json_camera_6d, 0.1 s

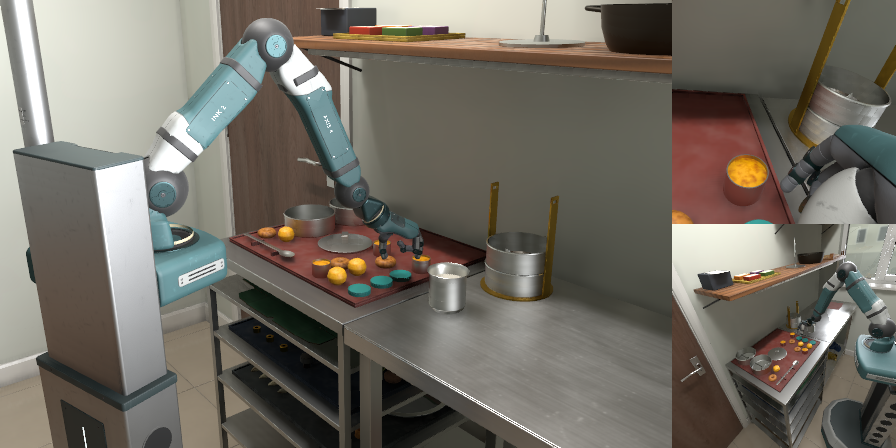R 155 72 1556, 3 74 67, 100 0 -5, 41, tips 15 8 124, 15 85 125, 6 44 75. Base. Camera 636, -2 -95 -32
{"arm": {"position": [0.155, 0.072, 1.556], "rotation": [0.039, -0.672, 0.739, 0.999, 0.001, -0.052], "gripper": 0.041, "thumb": [0.015, 0.008, 0.124], "index": [0.015, 0.085, 0.125], "middle": [0.006, 0.044, 0.075]}, "base": [0.000, 0.000, 0.000]}

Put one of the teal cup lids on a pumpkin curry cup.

{"arm": {"position": [0.155, 0.073, 1.556], "rotation": [0.040, -0.671, 0.740, 0.999, 0.001, -0.052], "gripper": 0.042, "thumb": [0.015, 0.009, 0.124], "index": [0.015, 0.085, 0.125], "middle": [0.006, 0.043, 0.074]}, "base": [0.000, 0.000, 0.000]}
